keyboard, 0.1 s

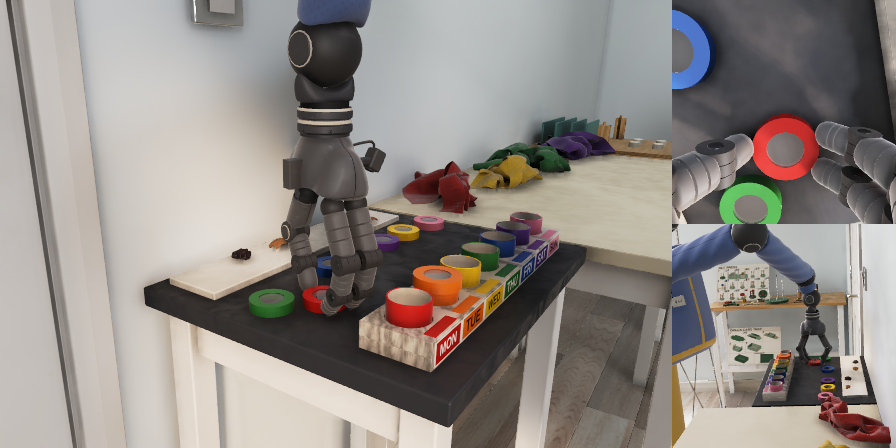R -12 250 599, 0 100 0, 58 0 -82, 46, tips 0 -35 177, 15 33 178, -15 33 178. Camera 274, 0 28 96, 100 -1 0

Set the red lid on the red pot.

> d1 r2 x17 thumb 0 2 0 index 0 -2 0 middle 0 -2 0
